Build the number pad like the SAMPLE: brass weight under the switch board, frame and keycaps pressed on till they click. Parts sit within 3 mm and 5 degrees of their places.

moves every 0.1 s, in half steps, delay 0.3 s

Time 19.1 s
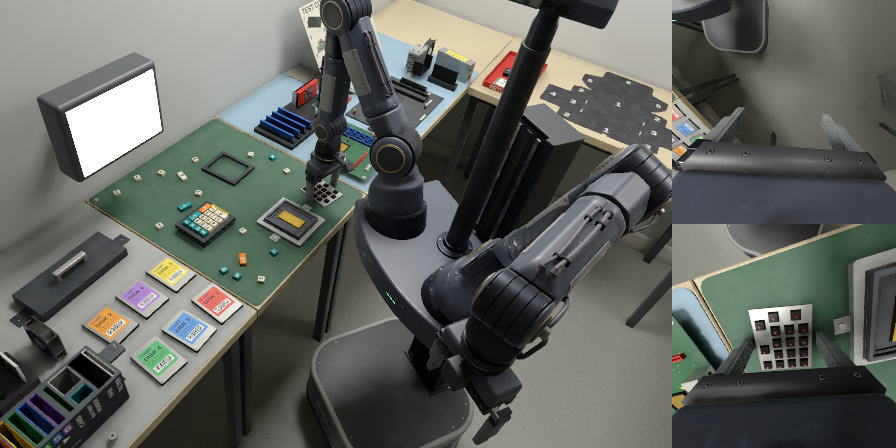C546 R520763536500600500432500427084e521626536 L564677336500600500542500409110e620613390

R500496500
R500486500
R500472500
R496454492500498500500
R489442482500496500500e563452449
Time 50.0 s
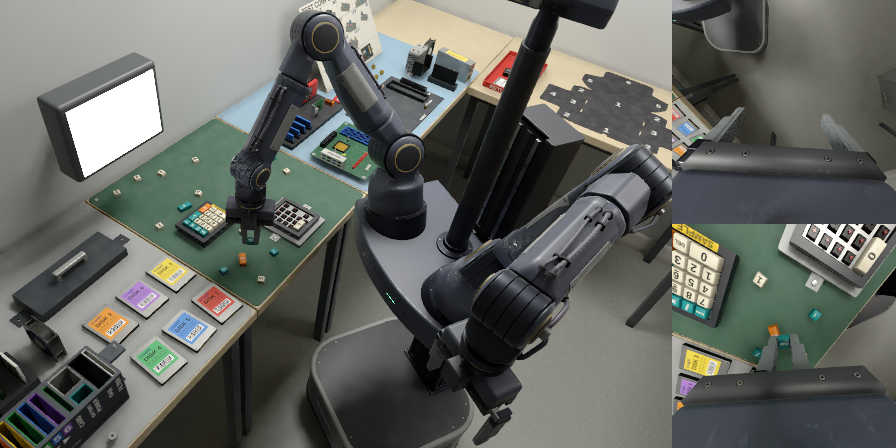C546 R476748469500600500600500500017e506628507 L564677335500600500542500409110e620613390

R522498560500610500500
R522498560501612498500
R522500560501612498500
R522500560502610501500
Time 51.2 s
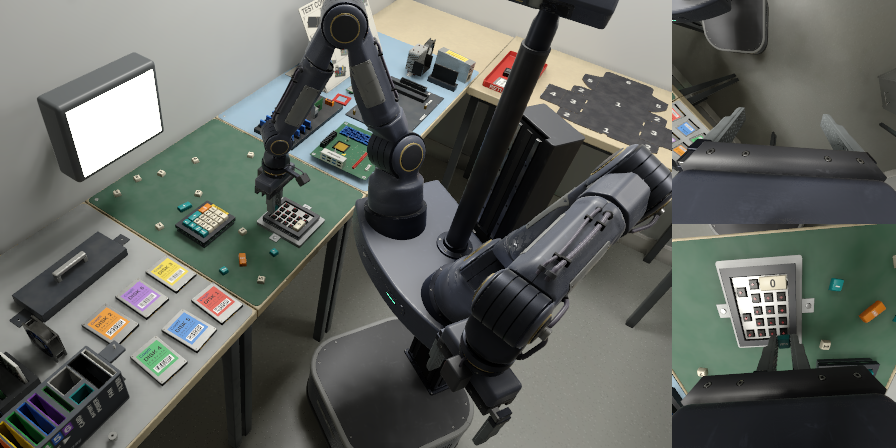C546 R488749501500600500449501414017e519619509 L564677335500600500542500409110e620613390

R501500503
hold
hold
hold
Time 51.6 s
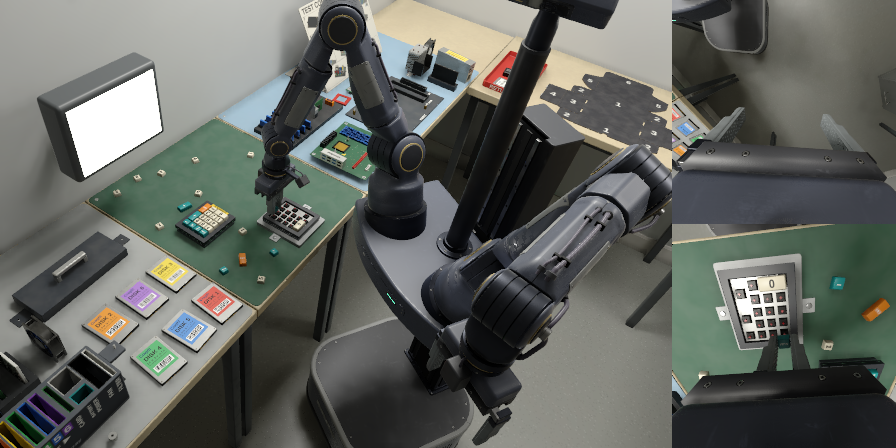C546 R488751502500600500446501416017e517620508 L564677335500600500542500409110e620613390

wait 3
R503508499
R503516499
R503518499
R503516499
R502510501
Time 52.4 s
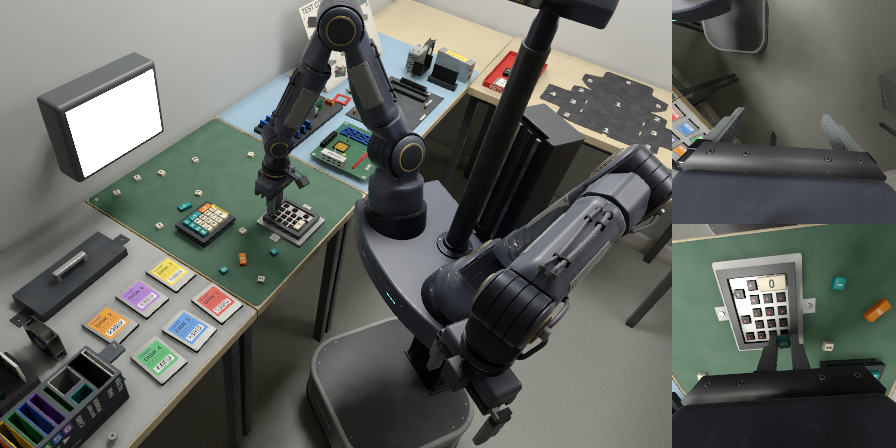C546 R488752502500600500446501416017e517620508 L564677335500600500542500409110e620613390

R500506500499500502510
R500502500499500502505
R502500501
hold
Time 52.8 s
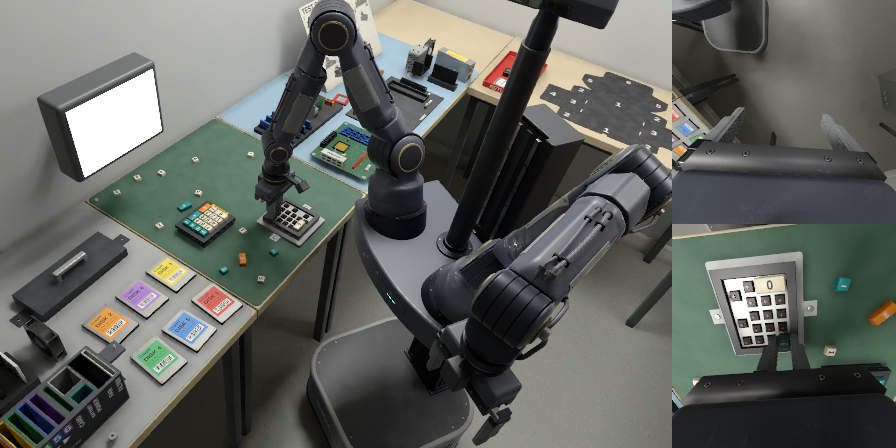C546 R488755501500600501446501416017e513622507 L564677335500600500542500409110e620613390

hold
hold
hold
R502488501
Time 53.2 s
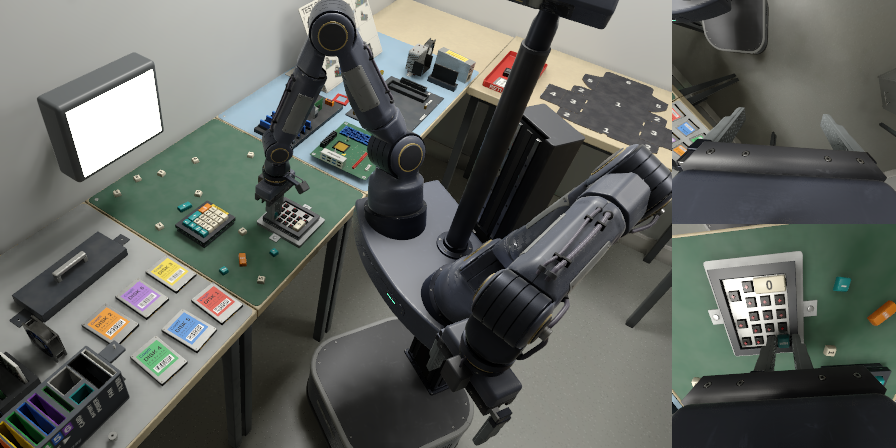C546 R488755501500600500446500416022e513623507 L564677335500600500542500409110e620613390

R502480501
R502482501
R501492503
hold
hold
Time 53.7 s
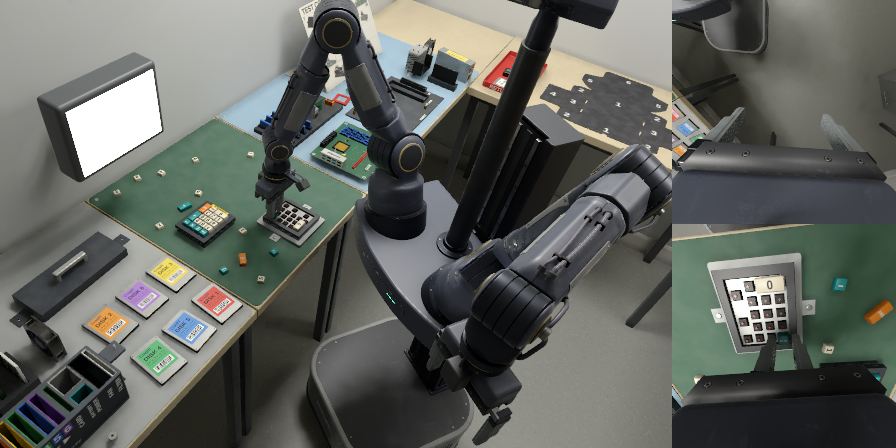C546 R488753501500600500446500416022e515621507 L564677335500600500542500409110e620613390

R502498501
hold
R502498501498500499485
hold
R501500503500500500500
hold
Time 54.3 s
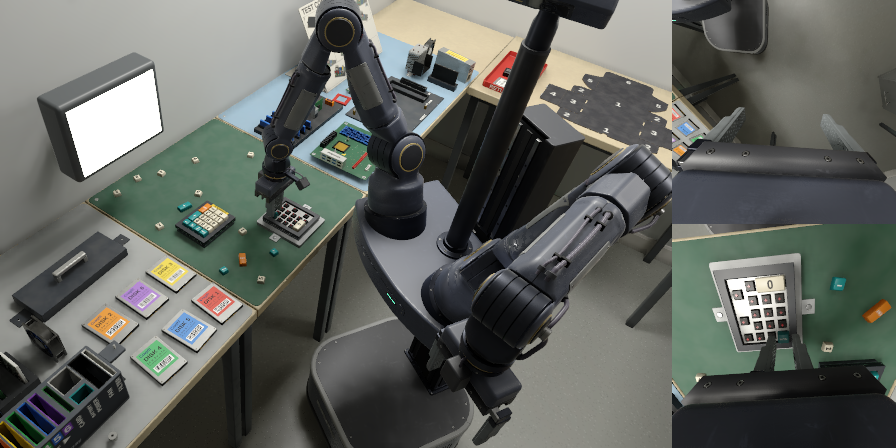C546 R488752501500600500446500416022e516621508 L564677335500600500542500409110e620613390

hold
R502502501
R504506501
R504508501
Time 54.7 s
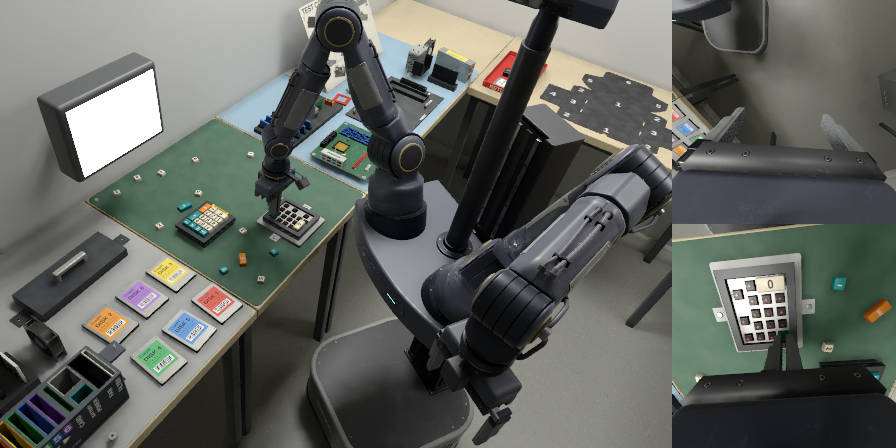C546 R488752501500600500446500416005e516621508 L564677335500600500542500409110e620613390

R501506503
R501502503500498500500
R501500503500494500500
R502500501500492500500
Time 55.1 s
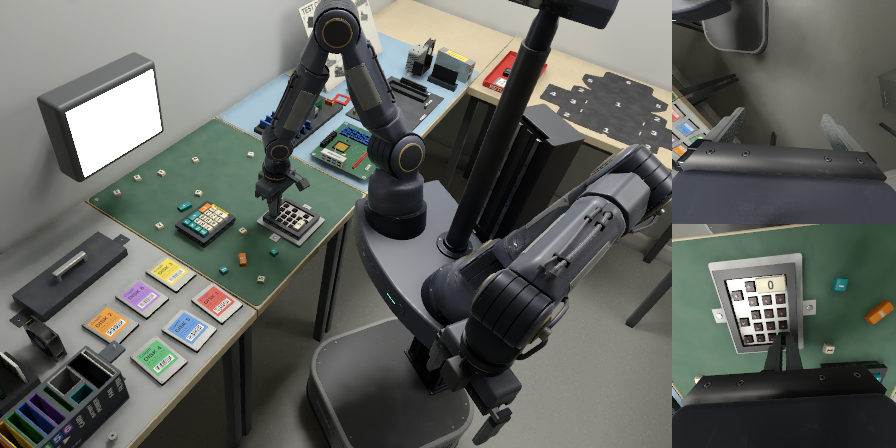C546 R488753501500600500446500416005e515621508 L564677335500600500542500409110e620613390

R502502501500492500500
R502506501
R502512501
hold
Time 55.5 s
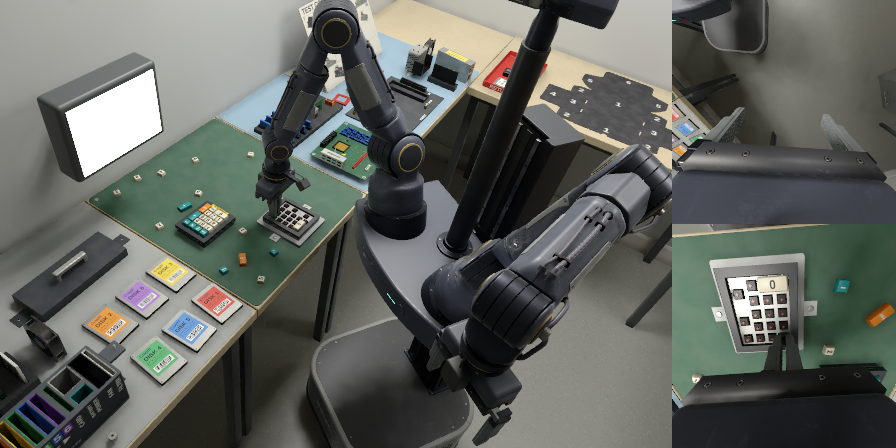C546 R488754501500600500449500414005e515622508 L564677335500600500542500409110e620613390

R501512503
hold
hold
R501494503
